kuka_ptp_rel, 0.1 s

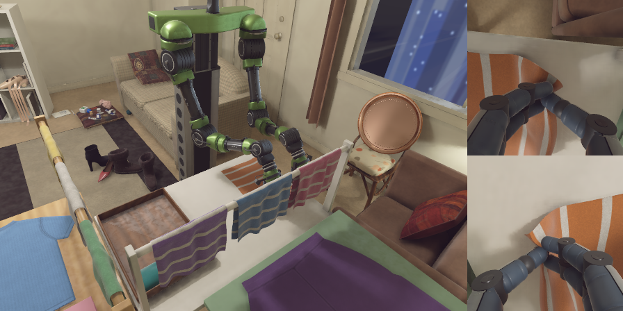R joints -14 21 89 -15 -62 -159, 682 -79 75, 17 0 -98, -98 8 -17, 0, tips 0 -6 145, 12 4 147, -12 5 147. L joints -17 23 87 -16 -62 -162, 684 96 74, 17 0 -99, 99 1 17, 0, tips 0 4 144, 12 -1 145, -12 -7 147. Torso joints 551. Base. Camera 1311 -816 1004, -63 50 -59, 60 80 5

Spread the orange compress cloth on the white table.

R: PTP_REL {A1 -0.61, A2 -2.32, A3 3.36, A4 -1.10, A5 0.51, A6 0.57}
L: PTP_REL {A1 -0.60, A2 -2.40, A3 3.52, A4 -0.92, A5 0.62, A6 0.60}
